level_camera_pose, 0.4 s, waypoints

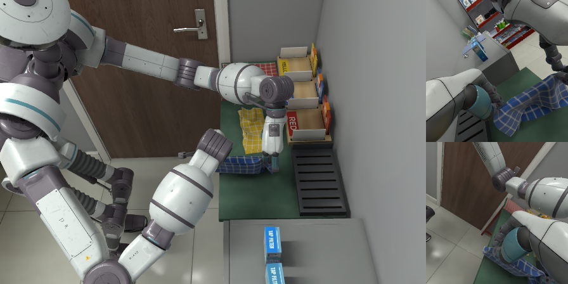R -74 1009 730, 0 100 1, 4 -1 100, 0, tips 20 52 151, 30 69 155, 5 73 152. L 112 1012 717, 1 100 2, 5 -2 100, 0, tips 16 -58 149, 34 -59 154, 6 -80 152. Base. Camera 1125, -6 78 62, 100 8 0
R481752432500600501504499600000t500500500i500500500m500500500 L528753429501600502505498600000t500500500i500500500m500500500 B500500500

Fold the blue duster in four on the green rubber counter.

R481757427500600505504495600000t504516494i499483493m500498499 L528758424501600506505494600000t508487495i494513494m500501500
